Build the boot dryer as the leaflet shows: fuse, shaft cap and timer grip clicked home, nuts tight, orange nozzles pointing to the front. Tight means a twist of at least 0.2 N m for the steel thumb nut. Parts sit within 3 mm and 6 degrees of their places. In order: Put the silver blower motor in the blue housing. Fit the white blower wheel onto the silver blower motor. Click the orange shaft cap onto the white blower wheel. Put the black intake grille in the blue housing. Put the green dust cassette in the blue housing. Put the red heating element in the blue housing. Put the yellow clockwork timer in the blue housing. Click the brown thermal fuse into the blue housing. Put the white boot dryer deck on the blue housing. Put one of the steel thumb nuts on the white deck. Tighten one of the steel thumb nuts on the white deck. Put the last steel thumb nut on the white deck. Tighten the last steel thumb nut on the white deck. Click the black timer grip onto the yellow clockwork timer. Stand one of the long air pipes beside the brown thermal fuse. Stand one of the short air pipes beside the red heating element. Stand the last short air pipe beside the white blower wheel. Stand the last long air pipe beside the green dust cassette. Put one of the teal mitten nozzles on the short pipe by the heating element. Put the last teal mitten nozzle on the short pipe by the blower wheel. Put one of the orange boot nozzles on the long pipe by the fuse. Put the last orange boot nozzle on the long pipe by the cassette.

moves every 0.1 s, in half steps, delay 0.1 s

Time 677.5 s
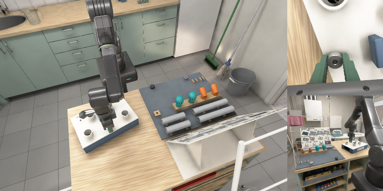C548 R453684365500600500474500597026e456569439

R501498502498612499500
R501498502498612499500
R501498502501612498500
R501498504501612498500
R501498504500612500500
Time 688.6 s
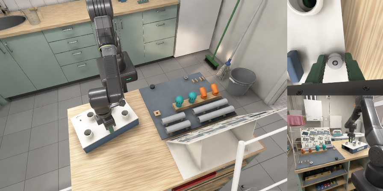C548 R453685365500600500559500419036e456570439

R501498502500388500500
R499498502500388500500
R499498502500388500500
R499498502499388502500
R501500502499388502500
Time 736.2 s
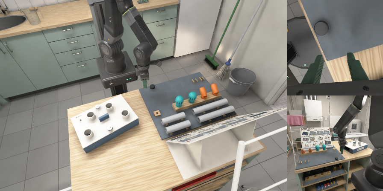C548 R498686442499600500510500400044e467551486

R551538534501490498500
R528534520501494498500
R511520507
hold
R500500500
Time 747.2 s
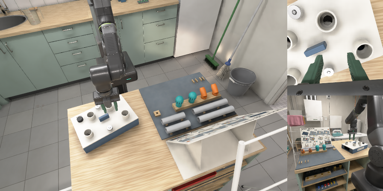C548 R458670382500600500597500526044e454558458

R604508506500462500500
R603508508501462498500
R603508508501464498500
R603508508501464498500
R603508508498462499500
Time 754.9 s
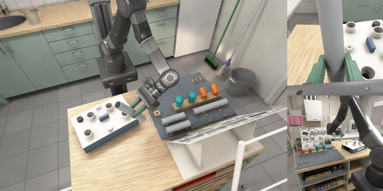C548 R477657366423548458452500588033e485571451

R391476482485496527500
R392476480483496527500
R392476480483494527500
R393476481485494525500
R401476483486496523500
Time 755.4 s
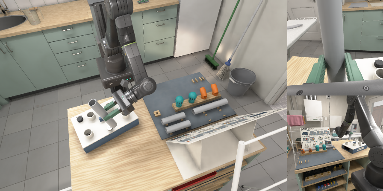C548 R448651360417521449447500585033e472570444

R411480483486496521500
R431484488487496517500
R452488494491498512500
R478494498
R494498500499500502500
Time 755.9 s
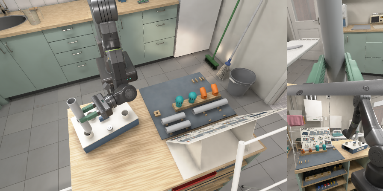C548 R427646356417501444444500583033e460571438

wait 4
R501498504
hold
hold
R501498502
hold
R499500502
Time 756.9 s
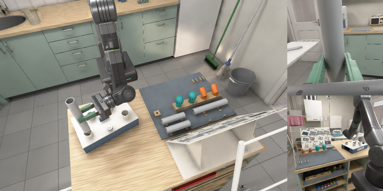C548 R427646356417500444444500583033e459571437

R499510502
R498520501
R498522501
R499518502
R499514502
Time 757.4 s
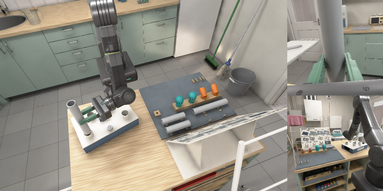C548 R426650356417500444444500583033e459573435

R499512502
hold
hold
hold
R501516502
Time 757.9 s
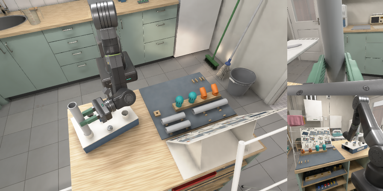C548 R426652356417500444444500583033e460575433

R501532502
R499534502
R499522502
hold
hold
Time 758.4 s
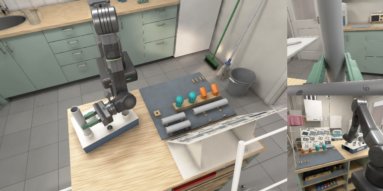C548 R426659356417500445445500583033e461579429

R499500502
hold
R501500502500500500511
hold
R499498502
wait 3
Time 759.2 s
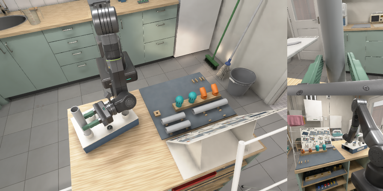C548 R426659356417500444444500583044e461579429

hold
hold
hold
R537498526
R572496548501500498500
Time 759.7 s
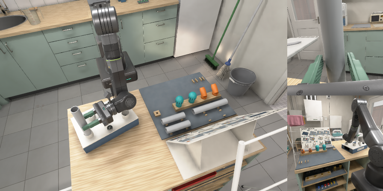C548 R426659356417500444444500583044e461579429

R583484540507502489500
R570478518514504479500
R566492507518506472500
R571512506521506468500
R577524506521506466500
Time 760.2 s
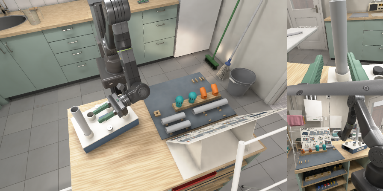C548 R445656363417516447447500584044e472573440

R577526507519506466500
R577526507519506468500
R577526507519506468500
R577526507519508466500
R576524509517508465500
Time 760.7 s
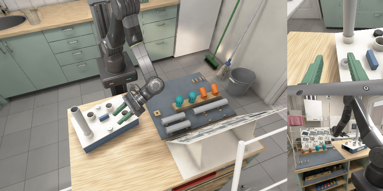C548 R466664364424549458451500587044e481571447

R578524510517506465500
R579524508517506465500
R579524508517506465500
R579524508515506465500
R579522508515506465500
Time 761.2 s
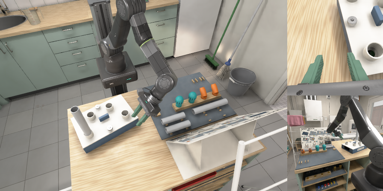C548 R487671366442576473457500590044e487573448

R579522508515506465500
R579520508515506465500
R579520508515506465500
R580520508513506464500
R580520508513506464500
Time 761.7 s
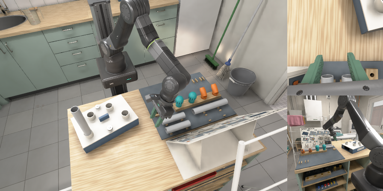C548 R509677368468594487462500593044e490576446

R575518507513506466500
R566516507512506468500
R552510505508504475500
R536506505505504483500
R518502503503502490500
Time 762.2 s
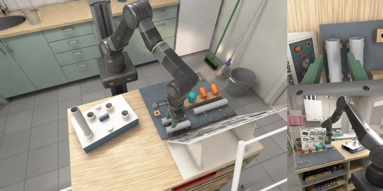C548 R529682369496600499467500594044e493580443

hold
hold
hold
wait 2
R496498501
hold
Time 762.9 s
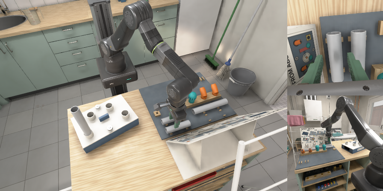C548 R531682370500600500468500595044e493581443

hold
hold
R509528504
R517554506
R513562505
R503550503
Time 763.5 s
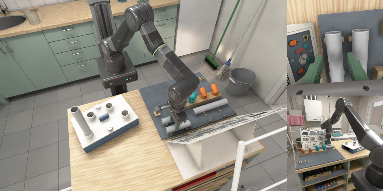C548 R533688370500600500468500595044e495584442

R498538501
R498526501
R498512501
R498504501
hold
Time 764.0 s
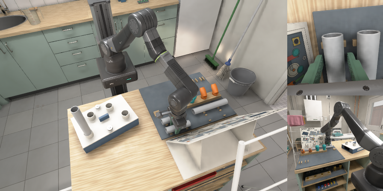C548 R533698370500600500468500595044e498588439

R498498501500500500475
hold
R500498500
hold
hold
R498498501
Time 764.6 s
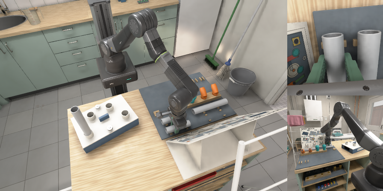C548 R534698370500600500468500595033e498588439

hold
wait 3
R498482501
R498464501
R489440503497500503500
R476422504496500509500
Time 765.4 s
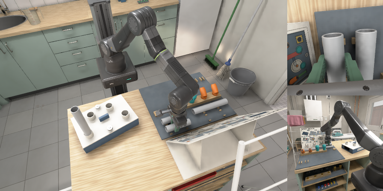C548 R533693370499600500468500595033e497586440

R451414506495500517500
R426420508493500527500
R411432510490500532500
R404444510487500536500
R402454510486500538500
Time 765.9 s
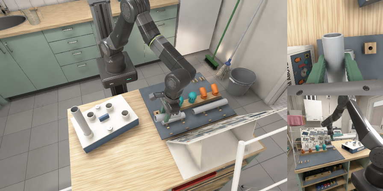C548 R517673372479597492468500595033e490575448

R402462510488500538500
R404466510488500538500
R404468512488500538500
R404468512488500538500
R404468510486500538500
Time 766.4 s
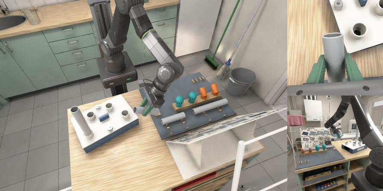C548 R491663374448583482467500595033e485568454

R404468510486500538500
R404466512489500536500
R406466513489500536500
R408466511487500536500
R408466511486502538500
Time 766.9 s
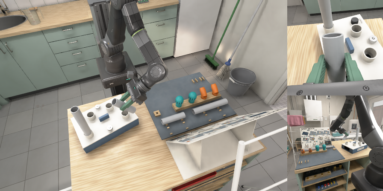C548 R466655377423559473467500594033e478564456

R408464513488502538500
R410466514489500536500
R410470514487500536500
R410476512487500536500
R412484512489500536500
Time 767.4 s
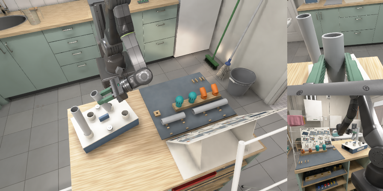C548 R442646380409526469468500595033e472563454

R420502514489500534500
R431520513490500530500
R455532507493500519500
R478534505496500507500
R493522504
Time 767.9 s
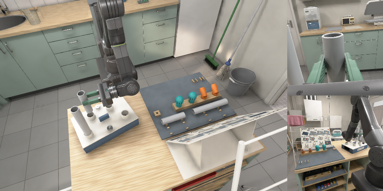C548 R425650382405501467467500595033e466569442

hold
R499500502500500500500
R501498502
R499500502
R498510501
R498520501
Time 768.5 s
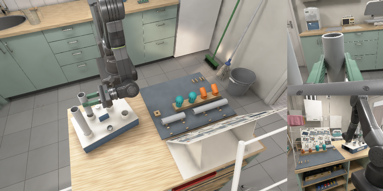C548 R424652382405500467467500595033e466571440

R498520501
R499516502
R499514502
R499512502
R499506502
